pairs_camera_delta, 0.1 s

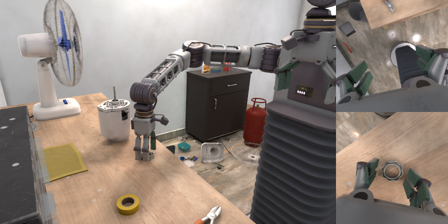R -83 150 902, 0 93 36, -25 35 -90, 75. L 332 -41 574, 0 93 36, -51 -31 80, 112. Camera 490, 0 -93 -36

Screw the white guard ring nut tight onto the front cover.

R: position x=+0 y=+7 z=+2 rotation rx=-0.1 ry=+0.0 rz=+0.1 grip=-5 | L: position x=+0 y=+0 z=+0 rotation rx=+0.1 ry=+0.0 rz=+0.0
